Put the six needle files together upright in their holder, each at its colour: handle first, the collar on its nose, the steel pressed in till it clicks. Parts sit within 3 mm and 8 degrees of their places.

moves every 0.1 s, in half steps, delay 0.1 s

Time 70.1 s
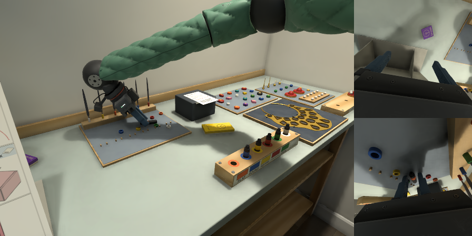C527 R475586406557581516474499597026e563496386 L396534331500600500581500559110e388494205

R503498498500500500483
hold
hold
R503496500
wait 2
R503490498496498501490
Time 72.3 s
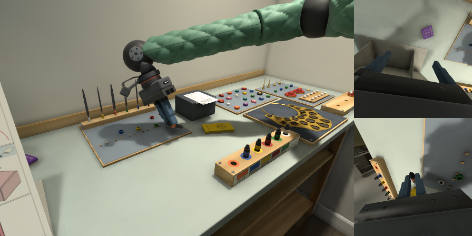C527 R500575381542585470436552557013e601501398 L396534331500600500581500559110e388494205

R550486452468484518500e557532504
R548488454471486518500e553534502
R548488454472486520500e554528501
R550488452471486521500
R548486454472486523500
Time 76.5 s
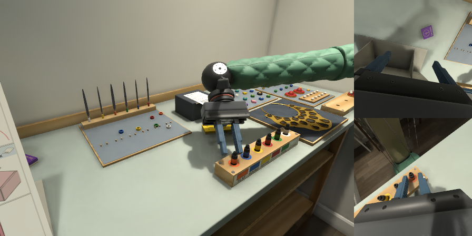C527 R534575347507564423401498488026e656526392 L396534331500600500581500559110e389494206

R436494555532490517500e437490515
R430496557532490517500e432490514
R424496559532490517500e424486515
R423500560533488516500e423488513
R420502560532488514500e419490511
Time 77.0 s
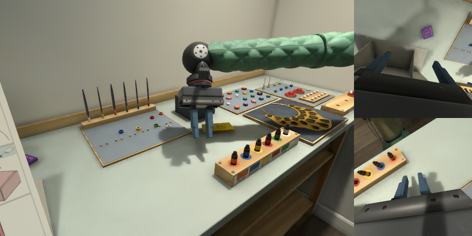C527 R517574362503583444403488477026e641521396 L396534332500600500581500559110e388494206

R421504559531488512500e420490508
R421504559534488513500e423488506
R420506557533488511500e419488504
R421504559533486511500
R421508559534486510500
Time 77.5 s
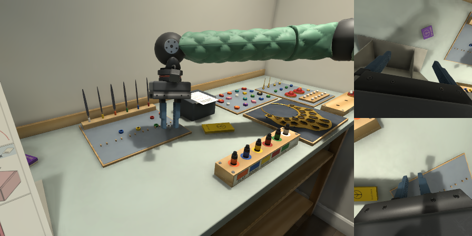C527 R494575378498596471409486462026e622516398 L396534331500600500581500559110e388494205

R426510555533486508500
R431510552533486508500e425490495
R438512547533486508500
R449514539532488507500
R467514529530488504500
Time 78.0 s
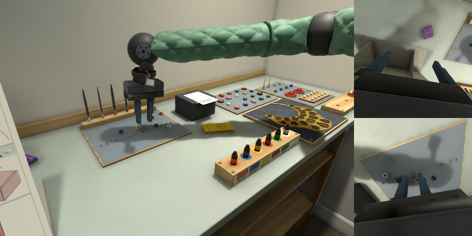C527 R474578393492600499416493447026e605513397 L395534331500600500581500559110e389494205

R481512518521492502500
hold
hold
R504498499501500502500
hold
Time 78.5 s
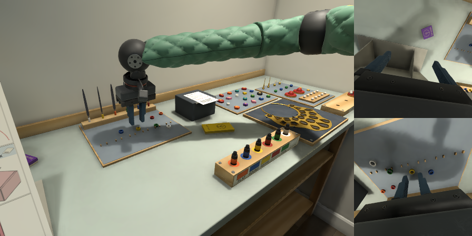C527 R469581397490599514419500442026e600512397 L396534331500600500581500559110e388494206

hold
hold
hold
R503498500
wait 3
R504510499
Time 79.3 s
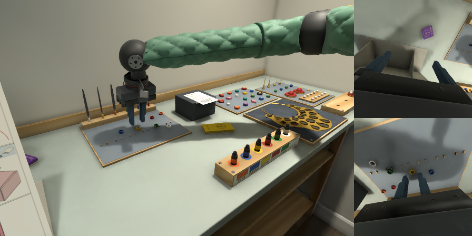C527 R469581397490598514419500441026e600512397 L396534331500600500581500559110e389494205

R504522499
R504524499
R502518499
R502510499
R502504499
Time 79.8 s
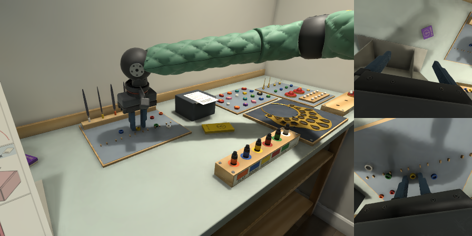C527 R469587397490599514419500441026e600515397 L396534331500600500581500559110e389494205

hold
R503498500500500500484
hold
hold
hold
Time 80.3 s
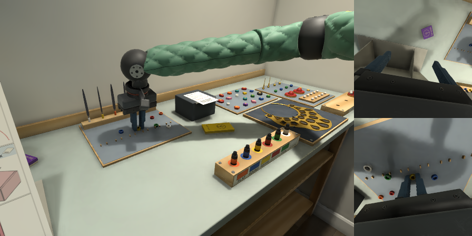C527 R469587398490599514419500442015e600515396 L396534331500600500581500559110e389494205

R508488497
R516474491500500500494
R537464483e521486505
R563464472500500500504e547484508
R587468463e567488508
R596472456e573492507
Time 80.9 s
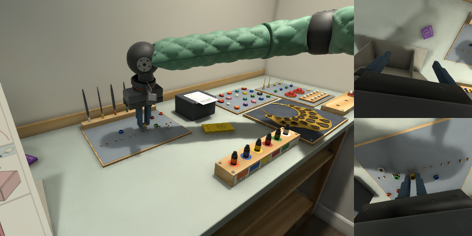C527 R476581394490598515419500441015e608512398 L395534331500600500581500558110e389494206

R599474456
R599476456
R598478455
R598478455
R599480456e580494492
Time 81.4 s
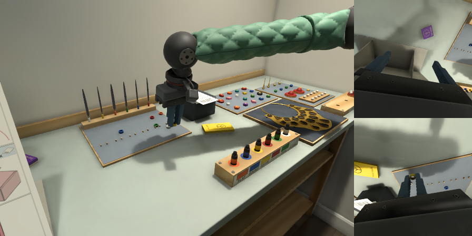C527 R502575382490598515419500441015e631509399 L396534331500600500581500559110e388495205

R599482456e581492489
R600484454e581494486
R598486455e582498484
R597486458e579492480
R599488456
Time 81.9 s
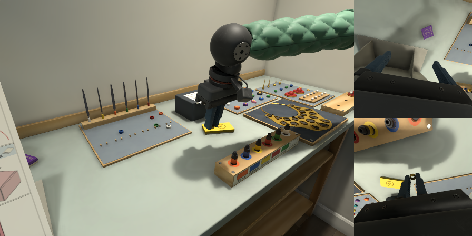C527 R528571370490598515419500441015e655506395 L396534331500600500581500559110e388494206

R592490457
R584494460
R567500470
R547506479
R527508486
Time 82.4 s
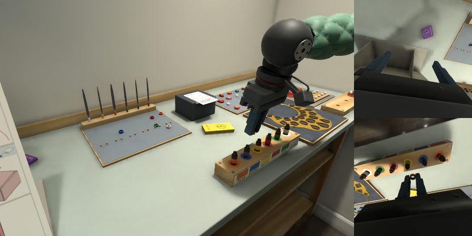C527 R551569360490598514419500441015e677505388 L396534331500600500581500559110e389495206

hold
hold
hold
hold
hold
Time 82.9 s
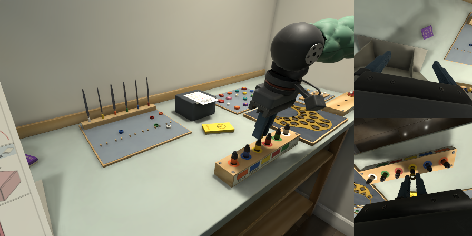C527 R554570358490599514419500441015e680505386 L396534332500600500581500559110e389495206

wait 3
R500500497
R499504496
R500506497
R500506497
R500506497
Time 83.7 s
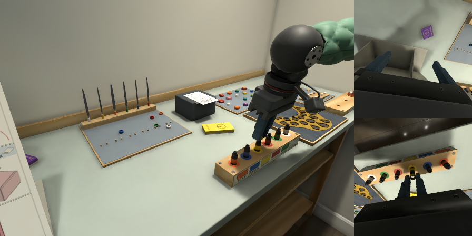C527 R554572358490599514419500441015e679506386 L396534331500600500581500559110e389495206

R502506499
R502506499
R502504499
R499502498501500502500
hold
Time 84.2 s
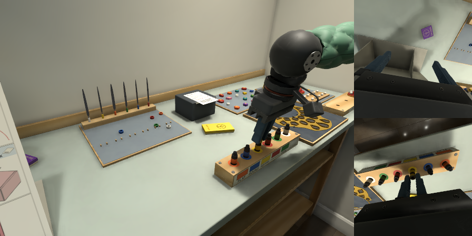C527 R554574358490599514419500441015e679507386 L396534331500600500581500559110e389495206

hold
hold
R502496499500500500511
hold
R502498499
hold
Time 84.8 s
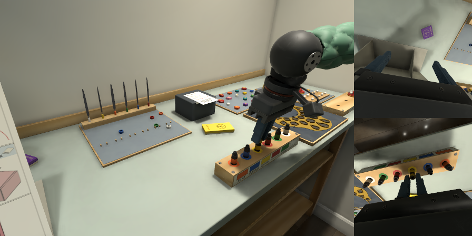C527 R554574358490598514419500441025e679507386 L396534331500600500581500559110e389495206

hold
hold
R498488501
R493474505
R480468520
R457470543e460488519
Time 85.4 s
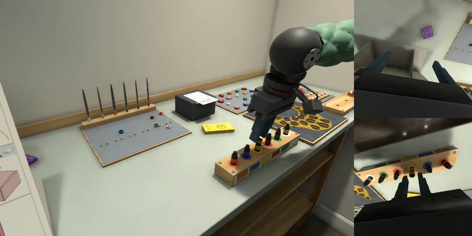C527 R553572359490598514419500441026e679506386 L396534331500600500581500559110e389495206

R438476561e444488525
R431480569e437494525
R429486573e434496525
R426488572
R428490571
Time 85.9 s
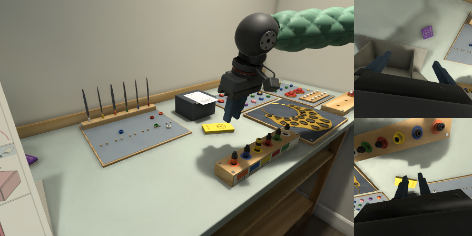C527 R537566375490599514419500441026e666503392 L396534332500600500581500559110e389494206

R430490570
R431494572
R429498573e426504516
R427502574e420500515
R426504572
